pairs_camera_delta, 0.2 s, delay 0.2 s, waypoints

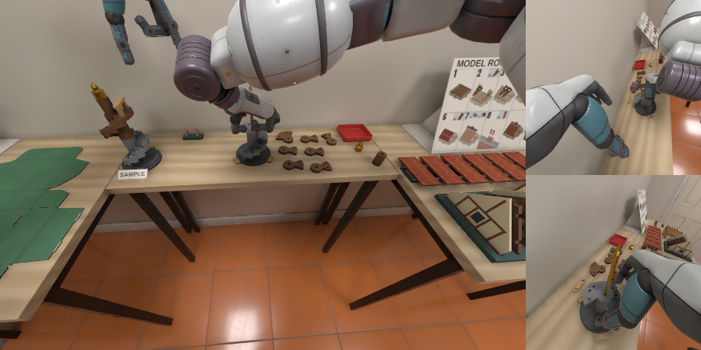R -26 -136 564, -8 42 90, 98 -12 14, 27, tips 24 25 133, 25 91 135, 9 55 93. L -249 -291 423, 10 76 64, -76 47 -44, 69, tips 21 4 154, 21 -116 156, 9 -54 92. Base. Camera 432, 0 -68 -73

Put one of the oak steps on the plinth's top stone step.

R: position x=+74 y=+24 z=-50 rotation rx=-0.1 ry=+0.0 rz=+0.0 grip=+1 thumb thumb_x=+0 thumb_y=+0 thumb_z=+0 index index_x=+0 index_y=+0 index_z=+0 middle middle_x=+0 middle_y=+0 middle_z=+0 | L: position x=+78 y=+61 z=-7 rotation rx=-0.6 ry=-3.1 rz=-4.7 grip=-21 thumb thumb_x=+0 thumb_y=-16 thumb_z=-1 index index_x=+0 index_y=+12 index_z=-4 middle middle_x=+0 middle_y=+0 middle_z=-1
